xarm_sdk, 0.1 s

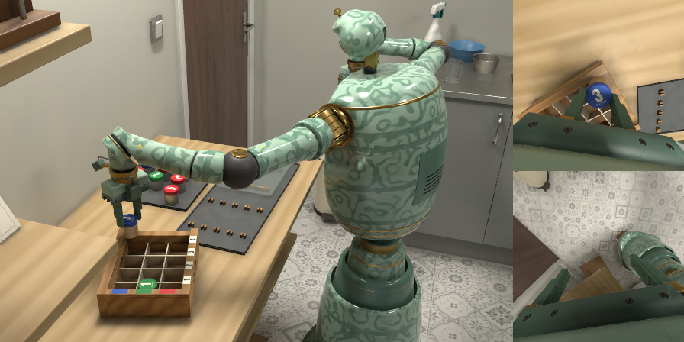R 341 -353 990, 0 0 -100, -100 8 0, 110. L 367 689 977, 1 0 -100, -8 -100 0, 43. Base. Camera -695 1463 1820, 56 -68 -48, -77 -64 1
right.set_servo_cartesian([340.9, -353.0, 990.1, -179.9, 0.1, -94.5])
right.set_gripper_position(850)
left.set_servo_cartesian([367.2, 689.1, 976.7, -179.9, -0.3, -4.3])
left.set_gripper_position(328)
base.move(0.0, 0.0, 0.0)

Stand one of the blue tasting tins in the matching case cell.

right.set_servo_cartesian([340.9, -353.1, 990.1, -179.9, 0.0, -94.5])
left.set_servo_cartesian([325.4, 720.2, 978.2, -179.9, -0.3, -0.3])
left.set_gripper_position(254)
